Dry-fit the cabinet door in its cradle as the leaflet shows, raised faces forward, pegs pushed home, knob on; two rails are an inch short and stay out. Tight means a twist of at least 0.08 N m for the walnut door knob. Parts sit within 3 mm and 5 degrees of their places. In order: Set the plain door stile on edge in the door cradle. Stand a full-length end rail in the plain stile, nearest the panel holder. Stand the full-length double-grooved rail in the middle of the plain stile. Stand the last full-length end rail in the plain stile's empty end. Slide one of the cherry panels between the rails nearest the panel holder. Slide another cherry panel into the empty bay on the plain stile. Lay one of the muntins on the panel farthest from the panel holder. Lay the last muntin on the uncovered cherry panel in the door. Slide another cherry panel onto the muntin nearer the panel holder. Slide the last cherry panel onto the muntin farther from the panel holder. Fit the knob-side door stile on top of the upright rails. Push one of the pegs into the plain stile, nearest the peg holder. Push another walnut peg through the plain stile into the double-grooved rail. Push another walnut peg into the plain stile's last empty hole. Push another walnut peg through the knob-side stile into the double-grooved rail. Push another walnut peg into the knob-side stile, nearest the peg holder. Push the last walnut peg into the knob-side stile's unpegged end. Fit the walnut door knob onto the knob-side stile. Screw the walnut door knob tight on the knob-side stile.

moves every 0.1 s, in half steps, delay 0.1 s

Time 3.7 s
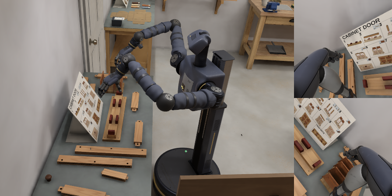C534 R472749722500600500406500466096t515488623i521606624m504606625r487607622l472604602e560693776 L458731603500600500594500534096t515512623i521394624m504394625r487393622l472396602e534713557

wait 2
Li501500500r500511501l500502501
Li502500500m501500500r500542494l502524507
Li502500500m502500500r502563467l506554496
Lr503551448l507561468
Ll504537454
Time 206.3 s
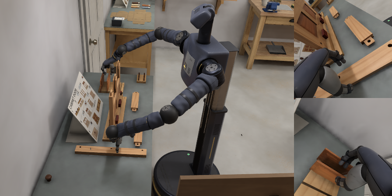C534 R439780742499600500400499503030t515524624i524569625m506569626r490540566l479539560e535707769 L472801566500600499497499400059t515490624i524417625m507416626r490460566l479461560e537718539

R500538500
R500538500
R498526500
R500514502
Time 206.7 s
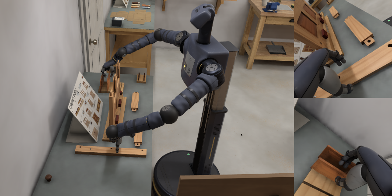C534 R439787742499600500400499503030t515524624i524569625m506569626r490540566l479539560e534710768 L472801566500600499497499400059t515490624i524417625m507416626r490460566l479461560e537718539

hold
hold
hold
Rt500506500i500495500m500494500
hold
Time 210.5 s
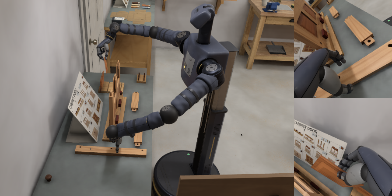C534 R438725701520586452403510477001t515538624i523554625m507553626r490543556l478542551e521702761 L472801566500600499497499400059t515490624i524417625m507416626r490460566l479461560e537718539

R511414430500504500500
R522414433506512503500
R530418438513516504500
R539428441519518506500
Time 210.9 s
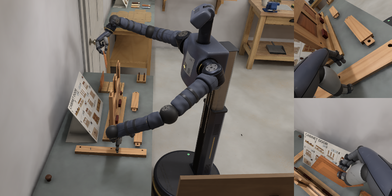C534 R441706686516587454402509483001t515538624i523554625m507553626r490543556l478542551e513698756 L472801566500600499497499400059t515490624i524417625m507416626r490460566l479461560e537718539

R540444451523518505500i499491497m498487493r500501500
R536462463521514503500
R535474471523512503500
R543484472529512504500m500489494
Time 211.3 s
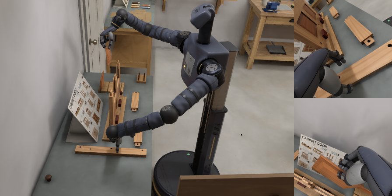C534 R449696677508594467400507496001t515538624i524554625m505553626r490543556l478542551e507691750 L472801566500600499497499400059t515490624i524417625m507416626r490460566l479461560e537718539

R549496474535508508500
R550512478539504507500e481470474
R542524483533500506500e488472481
R527534491523500503500e495482491
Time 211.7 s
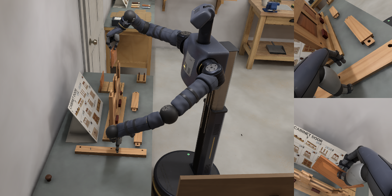C534 R459697672501600492400501503001t515538624i524554625m505553626r490543556l478542551e503685744 L472801566500600499497499400059t515490624i524417625m507416626r490460566l479461560e538718539

R514530498512500500500
R504514501
hold
hold
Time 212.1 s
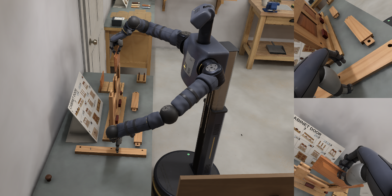C534 R462702672500600500400500503001t515538624i524554625m505553626r490543556l478542551e503685744 L472801567500600499497499400059t515490624i524417625m507416626r490460566l479461560e538718539

hold
hold
R500504502498492502500
R501510504497486504500
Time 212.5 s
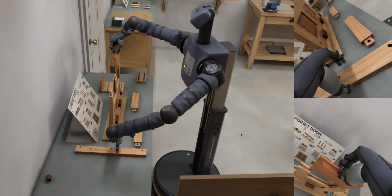C534 R462702672500600500400500502001t515538624i524554625m505553626r490543556l478542551e503685745 L472801566500600499497499400059t515490624i524417625m507416626r490460566l479461560e538718539

R501520504497490504500
R500528502496494502500
R500526500498498500500
R500518500
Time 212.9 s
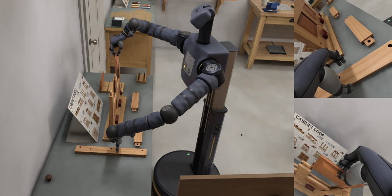C534 R461706672497600497400497495001t515538624i524554625m505553626r490543556l478542551e506689748 L472801567500600499497499400059t515490624i524417625m507416626r490460566l479461560e538718539

R502508500t501521492i498491496
R502502500
hold
hold
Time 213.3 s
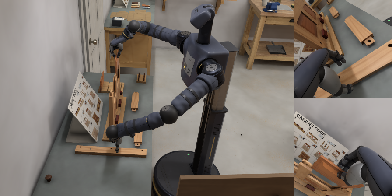C534 R461708672497600497400497496001t515538624i524554625m505553626r490543556l478542551e506689749 L472801566500600499497499400059t515490624i524417625m507416626r490460566l479461560e538718539

R500500500
R500502500
R500504500500502500500
R500504500
R500506500
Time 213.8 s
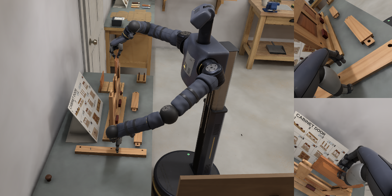C534 R461709672498600497400497496001t515538624i524554625m505553626r490543556l478542551e506690749 L472801566500600499497499400059t515490624i524417625m507416626r490460566l479461560e538718539

R500506500
R502506500
R502508500
R500510500
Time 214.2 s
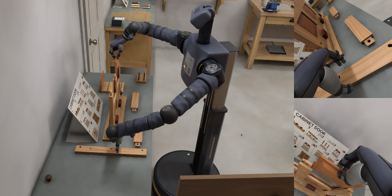C534 R461711672498600497400497496001t515538624i524554625m505553626r490543556l478542551e506690749 L472801566500600499497499400059t515490624i524417625m507416626r490460566l479461560e538718539

R500510500
R502508500
hold
hold
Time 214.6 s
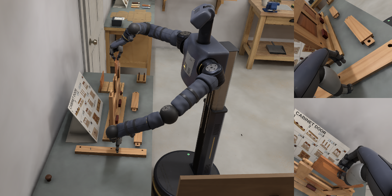C534 R461713672498600497400497496001t515538624i524554625m505553626r490543556l478542551e507691749 L472801566500600499497499400059t515490624i524417625m507416626r490460566l479461560e538718539

R500498500
Rt500521491
R500510500
R500532500502500500500
R500548500504500499500
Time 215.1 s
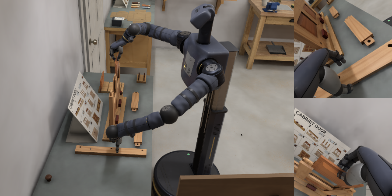C534 R461716672498600498400497496000t515538624i524554625m505553626r490543556l478542551e507692749 L472801566500600499497499400059t515490624i524417625m507416626r490460566l479461560e538718539

R502556498
R502554498
R500548500e507512505
R500540502
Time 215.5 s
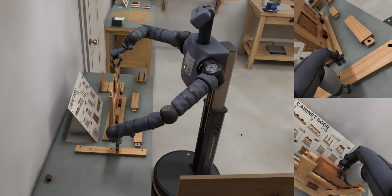C534 R461728672498600499400498496000t515538624i524554625m505553626r490543556l478542551e508697750 L472801566500600499497499400059t515490624i524417625m507416626r490460566l479461560e538719539

R502530500
R502522500
R500518500
R500512500
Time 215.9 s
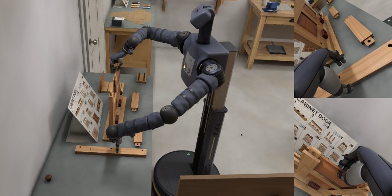C534 R461733672498600499400498496000t515538624i524554625m505553626r490543556l478542551e509699751 L472801566500600499497499400059t515490624i524417625m507416626r490460566l479461560e538719539

R500510500
R500508500
hold
hold
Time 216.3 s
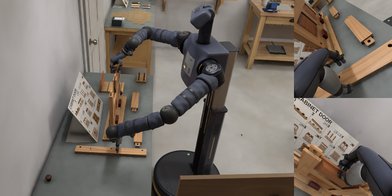C534 R461735672498600499400498496001t515538624i523554625m505553626r490543556l478542551e509699751 L472801566500600499497499400059t515490624i524417625m507416626r490460566l479461560e538719539

Rt500515494i498493497m500492496
Rt500505498i499498499m500497498
Rt500499500i500501500m500501500
Rt500498500i501502500m500502500
Rt500497500i500503500m500503500
Rt500496500i500504500m500504500
Rt500489500i500512500m500513500r500498503l501498502
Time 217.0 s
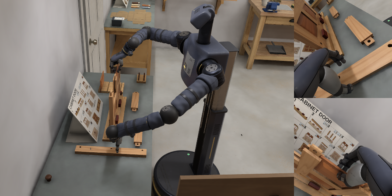C534 R461735672498600499400498496008t515534624i524558625m505557626r490543556l478542551e509699751 L472801566500600499497499400059t515490624i524417625m507416626r490460566l479461560e538719539

Ri500511500m500513499r500499503l501497503
Rm501509499r500498506l501498505
hold
Rm501501500l500500503
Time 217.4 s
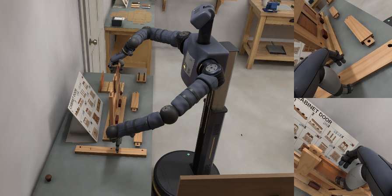C534 R461735672498600499400498496029t515525624i524569625m506569625r490541562l479539556e509699751 L472801566500600499497499400059t515490624i524417625m507416626r490460566l479461560e538719539

Rr500500502
Rr500500502l500500502
Rr500500502
R500496500r500500502l501500502
R495474505
R487454508500500498500
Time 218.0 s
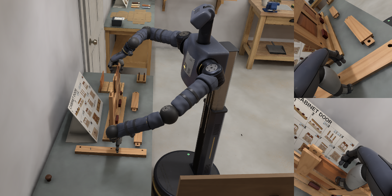C534 R461734672498600499400498496030t515524624i524569625m506569625r490541565l479539559e509699751 L472801566500600499497499400059t515490624i524417625m507416626r490460566l479461560e538719539

R479456513499500496500r500499501
R472468518501500494500
R463484527501500494500
R456496534499502496500
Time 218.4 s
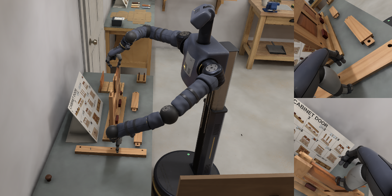C534 R456726676501600499400501496030t515524624i524569625m506569625r490540566l479539560e509696751 L472801566500600499497499400059t515490624i524417625m507416626r490460566l479461560e538719539

R449520543500508498500
R444542551498514502500e514510512
R445558557499516504500e516512514
R447566559499514504500e518516516
